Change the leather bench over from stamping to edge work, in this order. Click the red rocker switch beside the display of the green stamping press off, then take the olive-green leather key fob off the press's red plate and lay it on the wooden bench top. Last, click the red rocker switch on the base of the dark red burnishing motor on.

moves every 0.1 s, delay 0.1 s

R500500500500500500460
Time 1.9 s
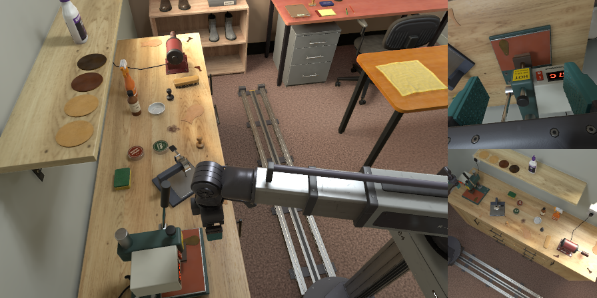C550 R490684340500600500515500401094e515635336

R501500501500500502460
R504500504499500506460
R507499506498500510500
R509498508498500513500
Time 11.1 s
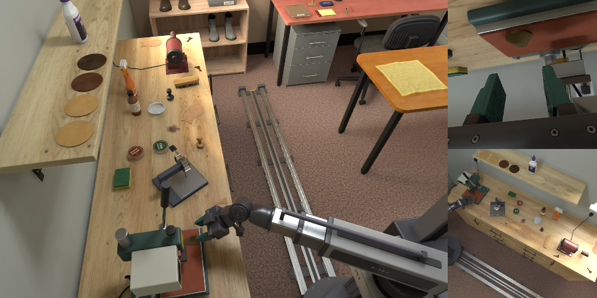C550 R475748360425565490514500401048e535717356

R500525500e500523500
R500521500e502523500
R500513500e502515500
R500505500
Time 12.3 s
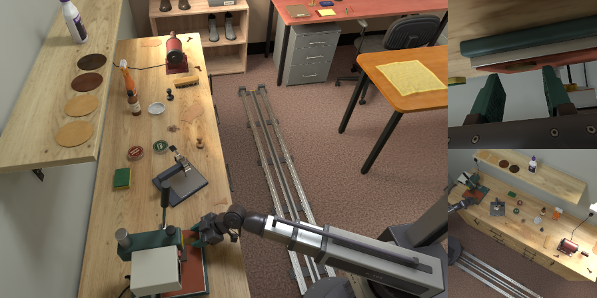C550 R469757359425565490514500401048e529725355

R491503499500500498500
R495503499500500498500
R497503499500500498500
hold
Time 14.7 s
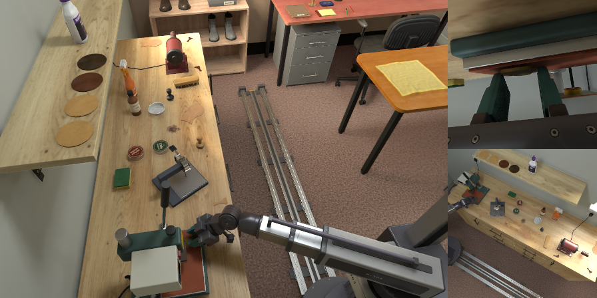C550 R468758359425565490514500401037e528726355

R519496503499500503500
R519497503
R513498502500500501500
hold
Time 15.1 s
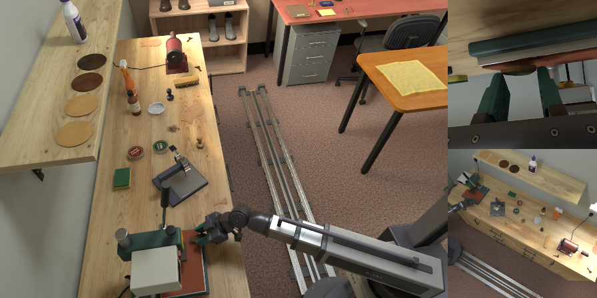C550 R475756360423563489514500401037e536726356

hold
hold
R511500500500500500500
R523500501
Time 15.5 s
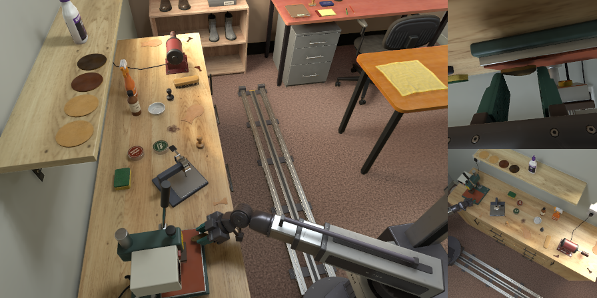C550 R476756360423563489514500401037e537726356

R534500501
R538503501501500498500
R530510500501499492500
R518516500502499487500
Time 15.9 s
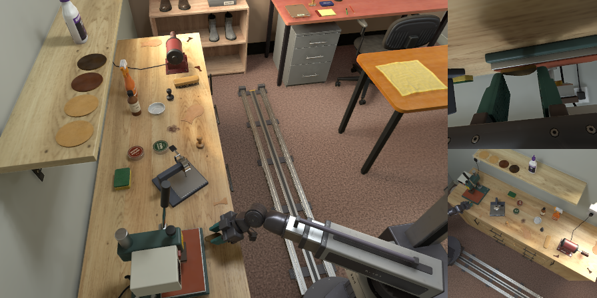C550 R490758360426566490514500401037e550726355

R507517500502500486500
R503514499502500488500
R502510500501500491500
R501508500501500493500
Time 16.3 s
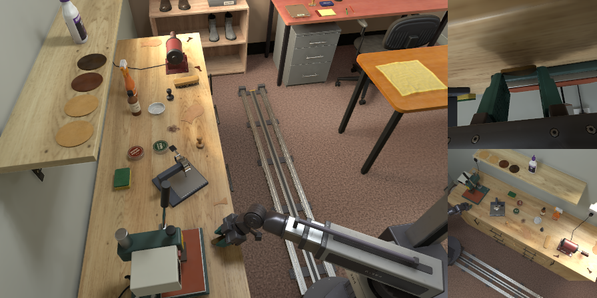C550 R493763360438578491514500401037e546726355

R500508500501500493500
R499508499501500492500
R499507500501500492500
R500506500501500494512
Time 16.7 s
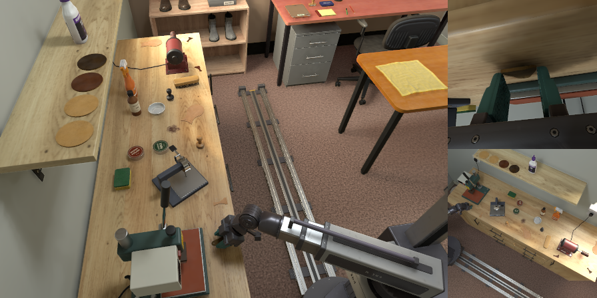C550 R493766360446584492514500401037e542725354

hold
hold
hold
hold
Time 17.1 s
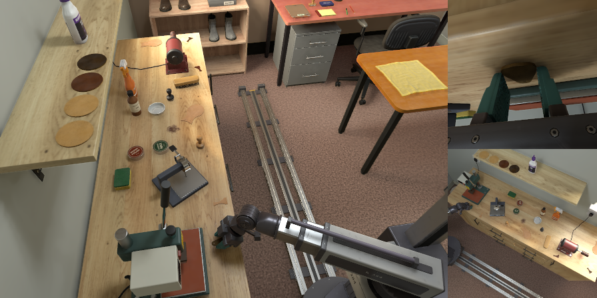C550 R493767360448585493514500401043e541726354

hold
hold
hold
R502498498500500502500
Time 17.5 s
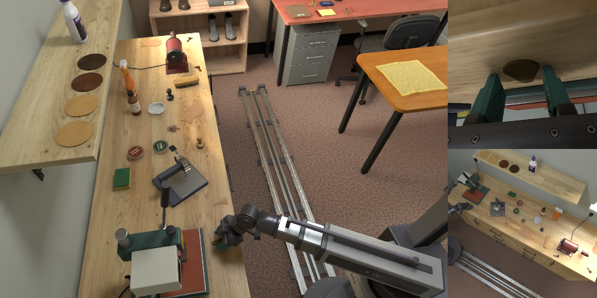C550 R493767360448585493514500401048e541726355

R505496499499500504500
R510493501499500507500
R513491503499500509460
R515490504499500509460
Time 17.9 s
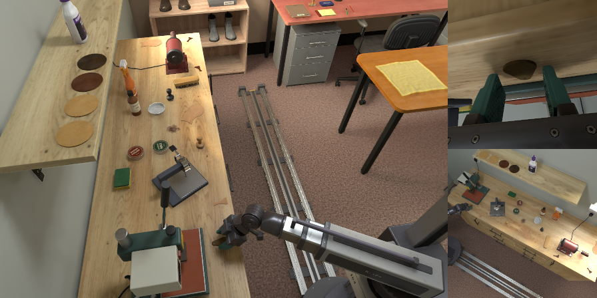C550 R496765360441580492514500401049e548726355

R517490506499500508460
R520491510499500508500
R523492513499500507460
R522493513499500506464
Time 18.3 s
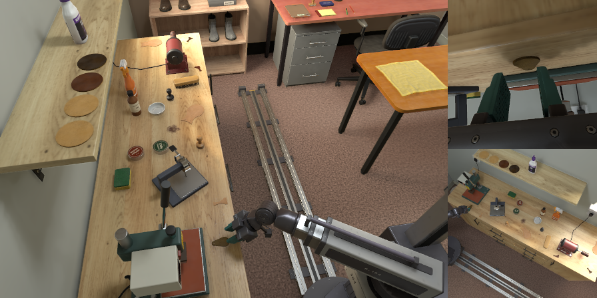C550 R504761364432573490514500401027e560726357

R519494511499500505500
R511496507
hold
hold
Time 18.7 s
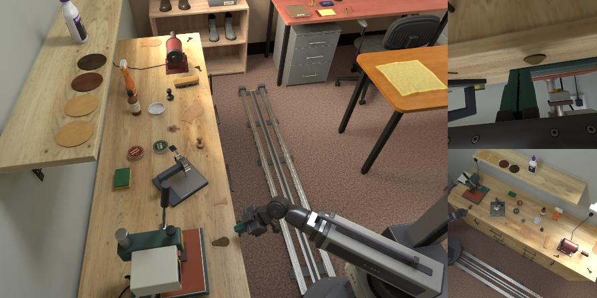C550 R510760367429570490514500401000e566726359

hold
hold
B500499500
B500496500
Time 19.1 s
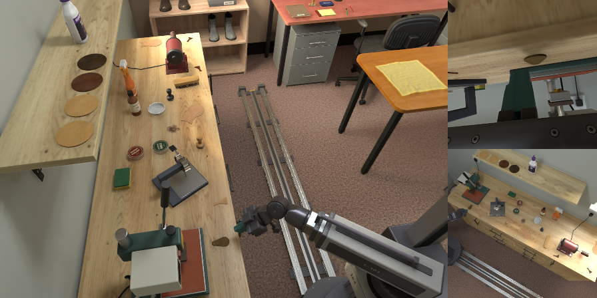C550 R510760367429570490514500401000e566726359

B500491500
B500486500
B500481500
B500477500
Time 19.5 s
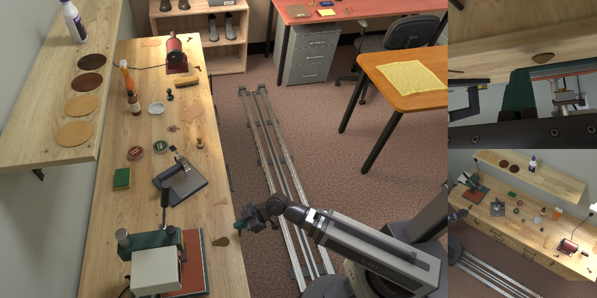C550 R509760372429570490514500401000e565726365

B500472500
B500468500
B500463500
B500459500
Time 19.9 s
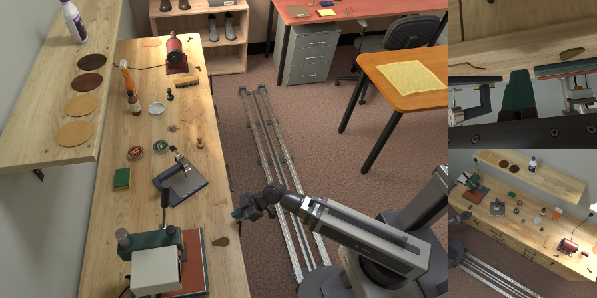C550 R507760386429570490514500401000e563726378

B500455500
B500452500
B500448500
B500445500
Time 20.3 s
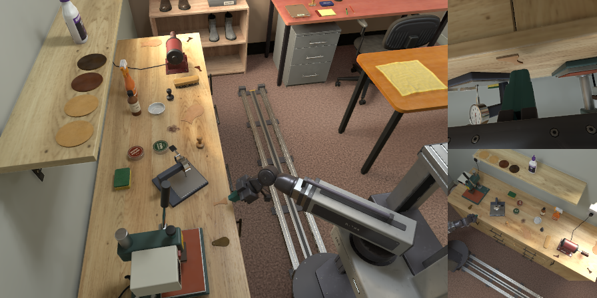C550 R504760406429570490514500401000e560726398

B500441500
B500439500
B500435500
B500432500
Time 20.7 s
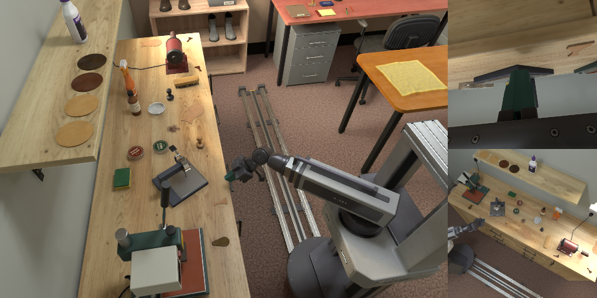C550 R500760432429570490514500401000e556726424

B500431500
B500429500
B500427500
B500425500
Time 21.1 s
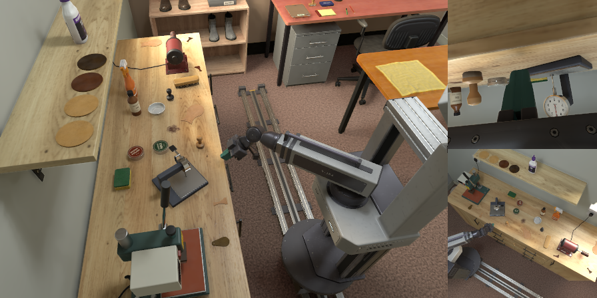C550 R496760462429570490514500401000e552726454

B500425500
B500424500
B500423500
B500422500
